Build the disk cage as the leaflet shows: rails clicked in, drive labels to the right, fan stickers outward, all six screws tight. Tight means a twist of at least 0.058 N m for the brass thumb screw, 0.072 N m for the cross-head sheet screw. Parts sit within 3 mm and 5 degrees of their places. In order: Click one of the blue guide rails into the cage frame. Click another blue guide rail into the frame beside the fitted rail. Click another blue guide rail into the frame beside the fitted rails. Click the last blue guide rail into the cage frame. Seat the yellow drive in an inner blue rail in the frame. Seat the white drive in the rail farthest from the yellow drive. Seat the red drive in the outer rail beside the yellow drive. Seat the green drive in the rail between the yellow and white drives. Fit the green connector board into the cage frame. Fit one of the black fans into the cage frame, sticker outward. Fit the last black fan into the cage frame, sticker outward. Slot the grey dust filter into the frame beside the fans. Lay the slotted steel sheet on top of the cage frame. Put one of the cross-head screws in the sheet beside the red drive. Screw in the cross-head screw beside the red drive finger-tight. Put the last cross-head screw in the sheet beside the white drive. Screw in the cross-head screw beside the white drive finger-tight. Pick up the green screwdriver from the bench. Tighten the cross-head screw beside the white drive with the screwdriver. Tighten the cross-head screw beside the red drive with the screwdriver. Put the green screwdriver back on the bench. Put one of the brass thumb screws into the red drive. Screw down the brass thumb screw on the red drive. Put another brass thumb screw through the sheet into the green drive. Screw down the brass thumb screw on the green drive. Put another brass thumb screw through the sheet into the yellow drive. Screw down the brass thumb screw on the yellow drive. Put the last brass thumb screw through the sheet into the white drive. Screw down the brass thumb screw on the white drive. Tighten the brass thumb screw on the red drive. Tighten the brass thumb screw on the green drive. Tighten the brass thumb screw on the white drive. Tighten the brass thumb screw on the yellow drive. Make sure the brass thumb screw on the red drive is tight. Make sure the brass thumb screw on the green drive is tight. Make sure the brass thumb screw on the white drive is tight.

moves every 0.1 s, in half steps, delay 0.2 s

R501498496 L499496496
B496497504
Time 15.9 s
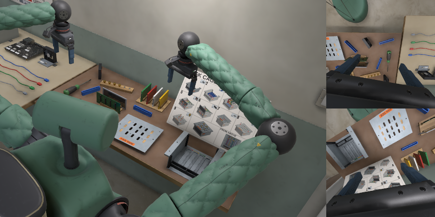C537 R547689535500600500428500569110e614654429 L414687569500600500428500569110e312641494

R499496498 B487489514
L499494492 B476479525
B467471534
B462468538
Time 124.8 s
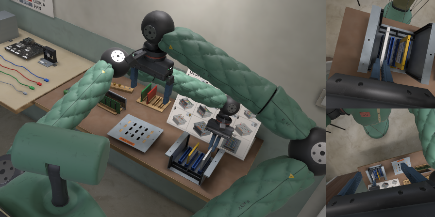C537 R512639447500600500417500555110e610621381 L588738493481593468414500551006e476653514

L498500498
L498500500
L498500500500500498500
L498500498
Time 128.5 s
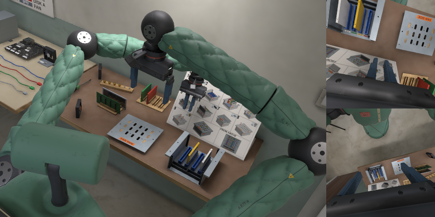C537 R511639447500600500417500555110e610621381 L557719542491598482412500548018e440643524

L434498601511500494500e460522518
L433496605512500496500e462522516
L433496605512498496500e466522515
L433496603511498494500e468524515
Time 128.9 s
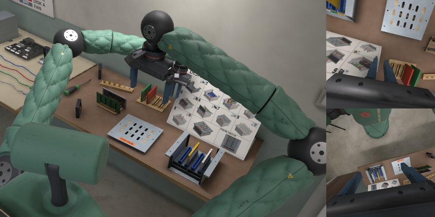C537 R511639447500600500417500555110e610621381 L543719566495599489412500548018e427645527

L432496601511498494500e472526514
L434500599510498497500e473546522
L444520587510498497500e478562528
L457542565508498497500
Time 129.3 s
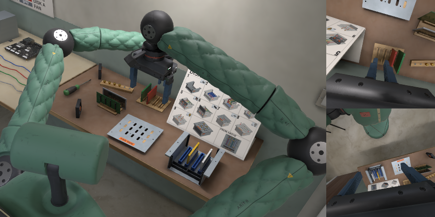C537 R511638447500600500417500555110e610621381 L528719589499600497411501546018e416650531

L477544534
L495532507
L503516495
hold
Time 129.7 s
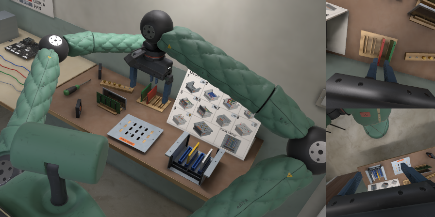C537 R511639447500600500417500555110e610621381 L522728599500600499411501545018e413658534

hold
hold
hold
L499496496
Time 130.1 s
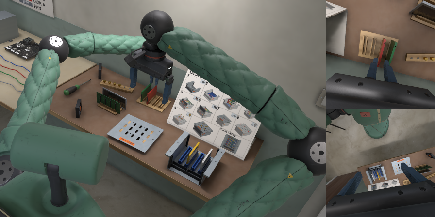C537 R511639447500600500417500555110e610621381 L522729598500600500411500545018e412658534

hold
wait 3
L501496496
L503496495
L503496495
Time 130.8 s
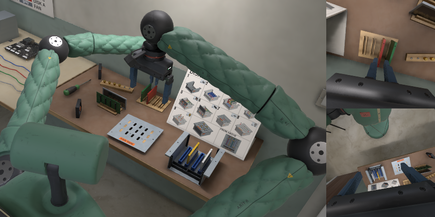C537 R511639447500600500417500555110e610621381 L522729598500600500411500545018e412658534

hold
hold
L499514490500500500508
L496534486e511518506
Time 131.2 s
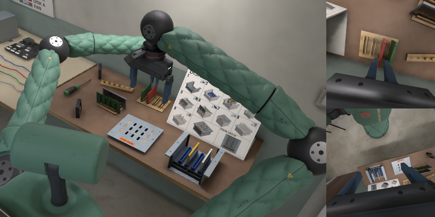C537 R511639447500600500417500555110e610621381 L522729598500600500411500545018e413658534

L494540489
L497538492
L499538494
L499532496
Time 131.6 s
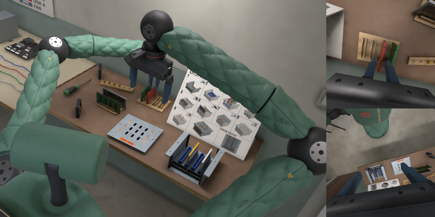C537 R511639447500600500417500555110e610621381 L521736596500600500411500545026e411661535

L500516498
hold
hold
L499496496502500500474
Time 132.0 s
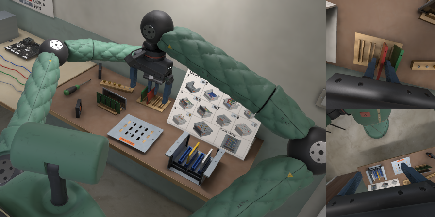C537 R511639447500600500417500555110e610621381 L521742596500600500411500545026e411663536

hold
hold
hold
hold
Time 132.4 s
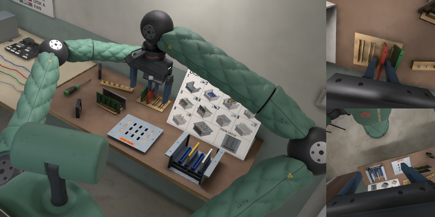C537 R511639447500600500417500555110e610621381 L521742596500600500411500545011e411663536

hold
hold
hold
hold
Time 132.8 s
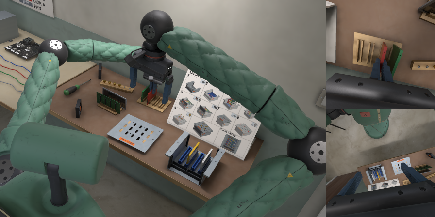C537 R511639447500600500417500555110e610621381 L521742596500600500411500545006e411663536

hold
L500460498e518492497
L499422496e519476493
L503390491e519466489
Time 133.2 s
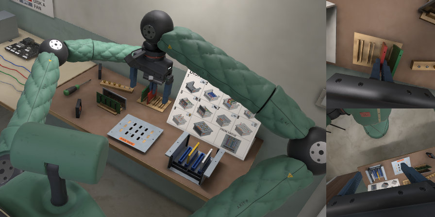C537 R511639447500600500417500555110e610621381 L521740596500600500411500545006e411661535

L505378481500502502500e520464487
L516388457500504502500e522464485
L527410437500510500500e520468485
L525446440500538500500e519486495
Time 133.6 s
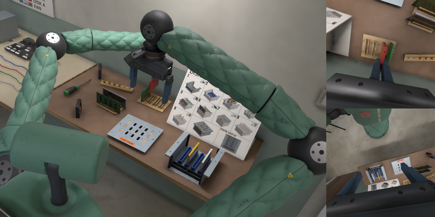C537 R511639447500600500417500555110e610621381 L523716591500600501412500547006e411651531

L522468446498568500500e517504504
L521484450498578500500e515514506
L524488442500578500500e517514506
L527492427500582500500e519512505
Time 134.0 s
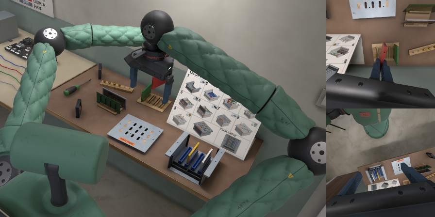C537 R511639447500600500417500555110e610621381 L528708580500600500439500579006e411648530

L532494418500580500500e521514507
L535496412500580500500e525514506
L535498412500580500500e529514506
L537498409500582500500e535516507
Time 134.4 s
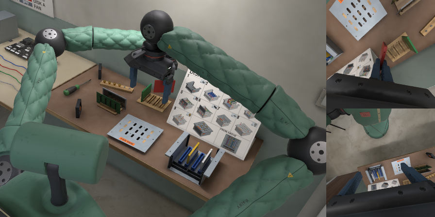C537 R511639447500600500417500555110e610621381 L535707563500600500497500600006e412649530

L537498411500580500500e535516507
L537498409500580500500e539514504
L535498410500580500500e541516504
L535498410498580500500e545518505
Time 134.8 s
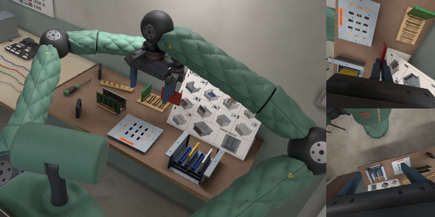C537 R511639447500600500417500555110e610621381 L543707543500600500556499583006e417650531

L537498409498582500500e549518505
L535500412500580500500e549516503
L535500410500580500500e553520502
L535498412500578500500e555518500
